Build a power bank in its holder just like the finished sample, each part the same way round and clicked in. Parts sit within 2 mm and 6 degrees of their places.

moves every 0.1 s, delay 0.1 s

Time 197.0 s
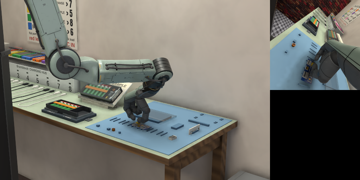C516 R498640644507599511434496575004t522540629i524574630m508552590r487549579e438569590

hold
hold
hold
hold
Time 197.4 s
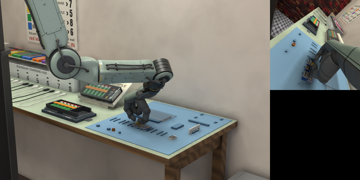C516 R498640644507599511434496575004t522540629i524574630m508552590r487549579e439569590

Rt500502500
Rt500505500i500496500
hold
Rt500504500i500496500
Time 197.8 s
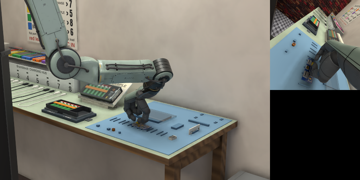C516 R498640644507599511434496575001t522542629i524573631m508552590r487549579e439569590

Rt500503500i500496500
Ri500496500
Rt500503500i500496500
Rt500504500i500496500
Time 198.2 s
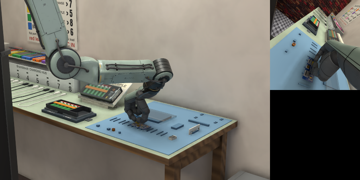C516 R498640644507599511434496575000t522546629i525567631m508552590r487549579e439569590

Ri500499500
R500499500t501501498i501497498m500500499r500500499
R500498500m500500497r500500498
Rt501503498i501495498m500500496r500500497
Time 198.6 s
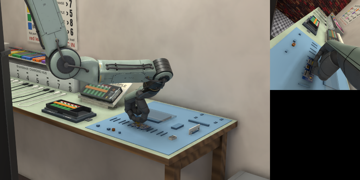C516 R498640644507599511434496575000t522549628i525565631m508552590r487549579e439569590

R500500501i500495498m500500496r500500496
Rt500505499m500500496
R501501501t501505498i501495498m500500497r500501497
Ri501495497m500500497r500501497
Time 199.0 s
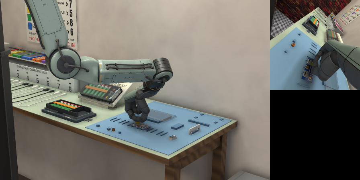C516 R498640645507599511434496575000t522549628i525563630m508553584r487549575e439569590

R500501500t501506497i501494497m500500497
Rt500503499i500497499m500500496r500501497
Rt500502499m500501497
Rt501506497i501494497m500500499
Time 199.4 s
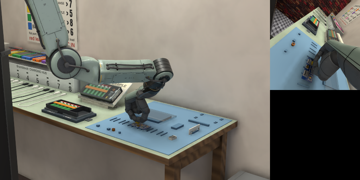C516 R498640645507599511434496575000t522549628i525563630m508553580r487550572e439569590

Rt502509496i502491495
Rm500500499r500500499
Rt501505497i501495496m500500501r500500501
Rt500497499i499503499m500500506r500498506
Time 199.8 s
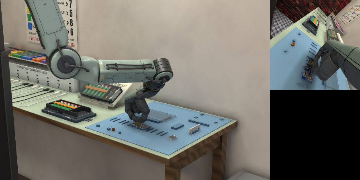C516 R498640645507599511434496575000t523549628i526563631m508553579r487550570e439569590

R500500500t500491501i499509500m500500507r500497508
Rt500491501i499509501m499501505r500499508
Rm499501504
Rm500499504
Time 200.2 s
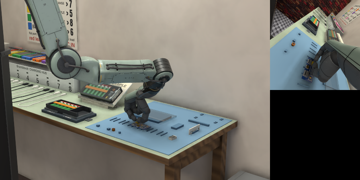C516 R498640645507599511434496575001t522542629i525571630m508553585r487548578e439569590

hold
hold
R500497500m500500501
R500495499
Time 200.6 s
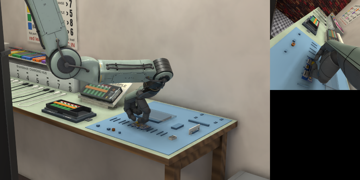C516 R498640645507599511434496575003t522540629i524573631m508552589r487549580e439569590

R503494498495501496500
R507495497491502491500
R509495496493501493500
R510496495
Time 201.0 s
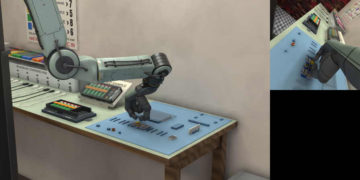C516 R500638644514599504435506576004t522540629i524573631m508552590r487549580e437570590

R508498496500500499500
hold
hold
hold
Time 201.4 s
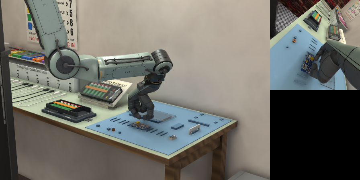C516 R503637642516599502435509576004t522540629i524573631m508552590r487549580e438569590

hold
hold
R499503502
R498506503
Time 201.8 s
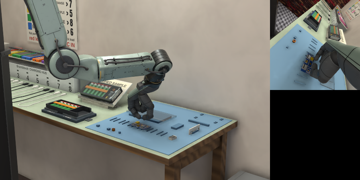C516 R503637642516599502435509576004t522540629i524573631m508552590r487549580e438569590

R499509501
R501511499
R503516497
R503521495
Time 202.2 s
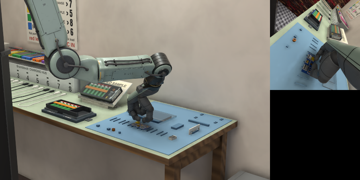C516 R503640643516599502435509576003t522540629i525572629m508552590r487549580e438569590

R502520494499499500500i499503505
R501516495i498505508
R500506496i497507511
R499497497i497510512
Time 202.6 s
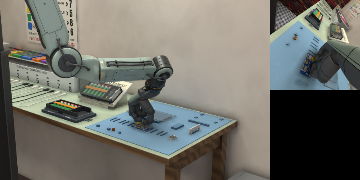C516 R503642643515599503435508575001t522540629i526567622m508552590r487549580e440569591

R499494499
R498493501i497511508
R498491502i499502501
R499490501i501497497
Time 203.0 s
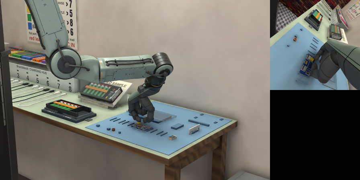C516 R503639642516599502435509575006t522540629i523577635m508552590r487549580e438569590

R499494500i501495496
R500498500
hold
Ri500499499
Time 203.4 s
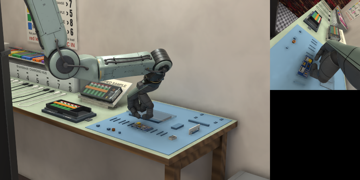C516 R503636642516599502435509575004t522540629i524574631m508552590r487549580e438569590

R500500500500501502500
R496502498500504510500
R492505497501507517500
R493508497501505513500
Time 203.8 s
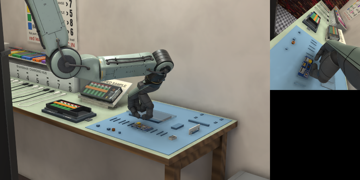C516 R502637642510600502436505577004t522540629i524573631m508552590r487549580e440569591

R496509497500502505500
R497508498
R498506499
hold
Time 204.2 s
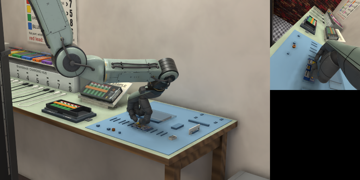C516 R499640641498600502440497580004t522540629i524573631m508552590r487549580e443568591

R501501500
hold
hold
Rt500501500i500498500
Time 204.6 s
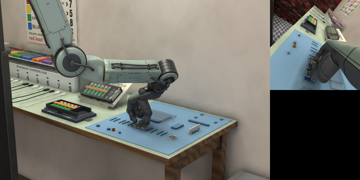C516 R499641641498600502440497580004t522540629i524573631m508552590r487549580e443568591

Rt500504500i501495500
hold
Rt500504500i501495500
Rt500503500i500495500
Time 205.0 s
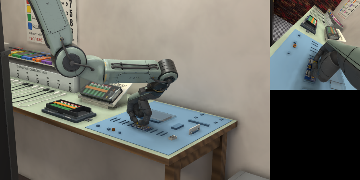C516 R499641641498600502440497580000t522543629i525569631m508552590r487549580e443568591

Rt500499499i500499499
Rt501502498i501497497m500500498r500500498
Rt501506496i501495496m500499496r500500496
R500499500t501507497i501494497
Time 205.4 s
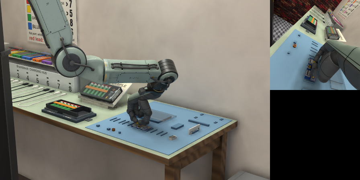C516 R499641641498600502440497580000t522543628i525568630m508552589r487549579e443568591

R500493499500501500500i501493497m500500496r500500496
R501487498500504500500t501508497m500500496r500500497
R503488492500513500500m500500496r500500497
R505493486500524500500m500500496r500501497
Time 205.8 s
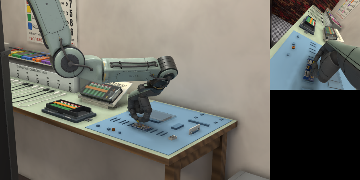C516 R499637640498600502444497583000t522543629i525567631m508552583r487549574e442568590

R507496480500534500500
R509498476500540500500m500500496r500501497
R510499475500543500500
R510500475500543500500m500501497r500501497
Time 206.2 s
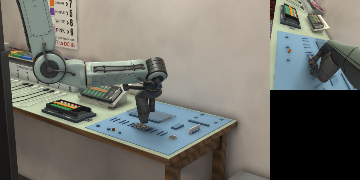C516 R503636631499600503494497600000t522543629i525568631m508552578r487550570e429571584

R509500475500543499500
R509501475499543499500
R509502477499540499500m500501499r500501499
R509503479499536499500
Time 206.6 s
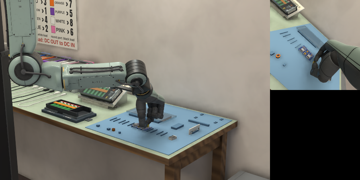C516 R507636620500600503556498583000t522543629i525568631m508553576r487551568e411572581

R508506482499533499500
R507511484499529498500
R504514489499519498500
R501515495499509499500
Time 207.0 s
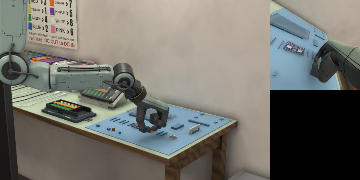C516 R510639613502600502587497549000t522543629i525568631m508554576r487552567e402571580

R501511499
R501505500
hold
hold
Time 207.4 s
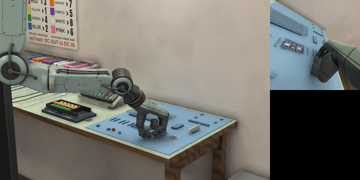C516 R511643612502600502589497545000t522543629i525568631m508554576r487552567e401571579

Rt501505497i501495497
Rt500502499i500499499
Rt500499500i500501500
hold
Rt500498500i500501500
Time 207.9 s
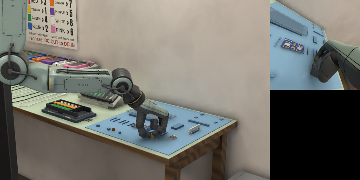C516 R511643612502600502589497545000t522543629i525568631m508554576r487552567e401571579

Rt500498500i500502500
Rt500496500i499505500m500499505r500498504
Ri499505500m500499507r500499506
Rm500500507r500499506
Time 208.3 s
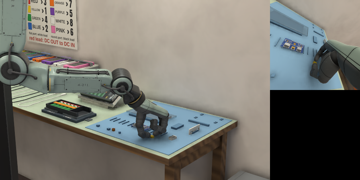C516 R511643612502600502589497545004t522539629i524572631m508553579r487550570e401571579

Rm500500507r500499507
R500498500m500500507r500499506
R500493500500498500500m500499504r500499504
R500490500501494501500m500500502r500499502
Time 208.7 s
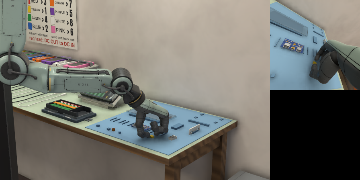C516 R511642612502600502589497546006t522538629i524574631m508552588r487549578e401571579

R501492500502487503500m500500501
R502495500504480503500
R503497500504474504500
R503496500504469506500
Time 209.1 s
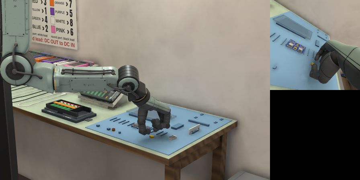C516 R511639612498600505576498565006t522538629i524574631m508552589r487548579e405572581

R504495501505465508500
R504495501504463509500
R504495501502461509500
R504495502501461510500
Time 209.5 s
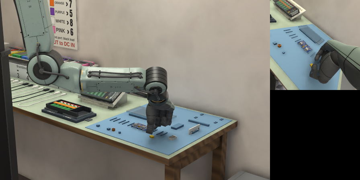C516 R512637613485599506532499595006t522538629i524574631m508552589r487548579e427572581

R503495503500461510500
R503494504499462509500
R502495504498466508500
R501497503497473507500
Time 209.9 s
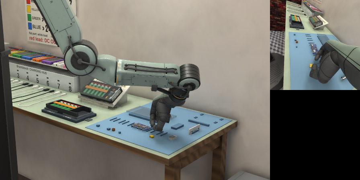C516 R513635613472596493475500597006t522538629i524574631m508552589r487548579e454565583

R500502502497484504500
R500505501499492502500
hold
hold
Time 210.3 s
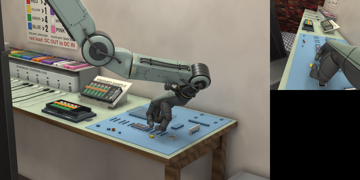C516 R512636614470594484454500589006t522538629i524574631m508552589r487548579e466558588

hold
R497506498499500500500
R494512497
R494513498
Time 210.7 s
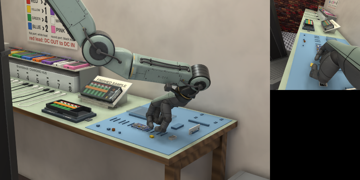C516 R512638613470594483455501589006t522538629i524574631m508552589r487548579e467558588

R497511499
R499509499
R499507499
R500504500
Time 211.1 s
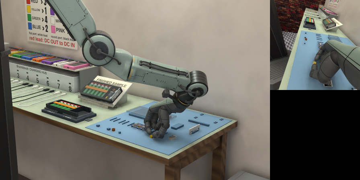C516 R510643613470594483455501589006t522538629i524574631m508552589r487548579e467558588

hold
hold
hold
Rt500503500i500496500
Rt500505500i501495500
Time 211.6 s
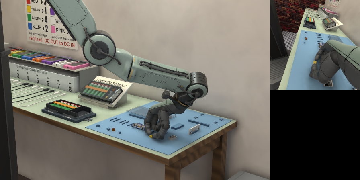C516 R510643613470594483455501589006t522538629i524574631m508552589r487548579e467558588

Ri501495500
Rt500503500i501495500
Rt500499499i500498499
Rt500502498i500496497m500500498r500500498
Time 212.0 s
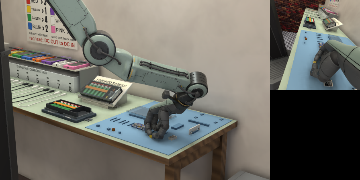C516 R510643613470594483455501589000t522541629i525569632m508552589r487548579e467558588

R500499500502500497500m500500496r500500497
R499497499505500492500t501505498i501496498r500500496
R497497498508500487500m500500496r500500496
R497498498511500484500t501506498i501495498m500500496r500500497
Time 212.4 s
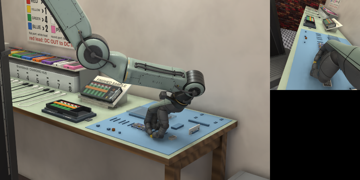C516 R511643613478597488455500589001t522541628i524569631m508552585r487548576e463561587

R497498498513500482500m500500496r500501497
R497499499513500481500t501507498i501493497m500500496r500501497
R497499499513500480500
R497500498515500476500t501508497i502492496m500501497r500501497
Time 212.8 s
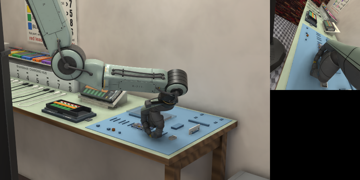C516 R510642613505600507454496589000t522541629i524569631m508552580r487549572e444568582

R496501497518500471500
R496502497519500470500m500501497r500501498
R496503498518500472500t501508496r500501498
R498504498514501477500
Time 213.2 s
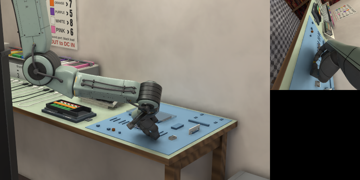C516 R511641613544584532451492587000t523542629i526569631m508554577r487550569e424572581

R499503499508501487500
R500502500
Ri500492496r499501500
Rt501507497
